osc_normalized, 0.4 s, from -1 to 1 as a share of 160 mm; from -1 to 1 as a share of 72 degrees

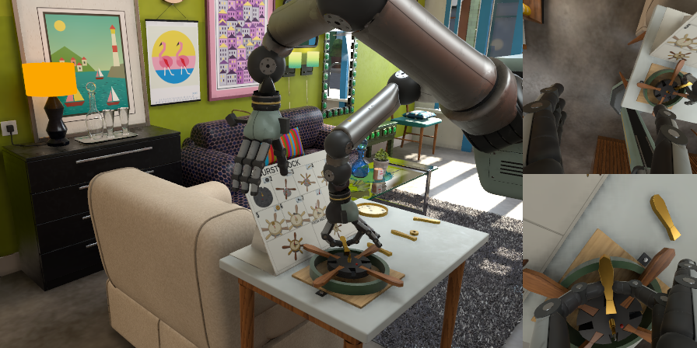R 474 -1 56, -9 -15 -98, -77 -61 16, 10, tips 0 -17 129, 23 97 134, 0 10 131, -23 91 137. L 478 365 351, 0 0 -100, 9 -100 0, 126, tips 0 76 145, 23 -74 147, 0 -74 147, -23 -74 147. Base. Camera -109 1091 640, 61 -74 -29, -77 -64 1

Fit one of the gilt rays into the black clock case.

[0.015, -0.019, -0.029, 0.007, -0.016, 0.000, 1.00, 0.000, 0.000, 0.000, 0.000, 0.000, 0.000, 0.000, 0.000, 0.000, 0.000, 0.000, 0.000, 0.000, 0.000, 0.000, 0.000, 0.000, 0.000, -1.00, 0.000, 0.000, 0.000, 0.000, 0.000, 0.000, 0.000, 0.000, 0.000, 0.000, 0.000, 0.000, 0.000, 0.000, 0.000]
